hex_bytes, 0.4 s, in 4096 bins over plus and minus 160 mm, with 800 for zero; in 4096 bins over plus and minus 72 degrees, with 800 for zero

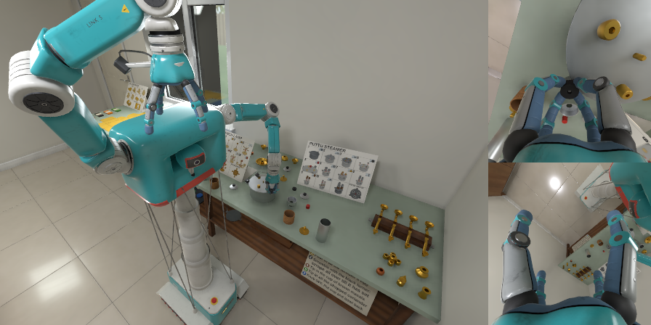R -138 183 455, 0 100 0, 62 0 79, 126, tips 0 -73 123, 72 0 123, 0 72 123, -72 0 123. L 159 860 1011, 0 100 -1, -66 1 75, 19, tips 0 17 123, 17 0 123, 0 -16 123, -16 0 122. Base. Camera 970, 0 55 84, 100 0 0

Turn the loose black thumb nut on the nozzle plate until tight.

800800800800800800000800800800800800800800800800800800800800808800800800800D118008D78689377F38A97F36D689D6EC7F3890800800800
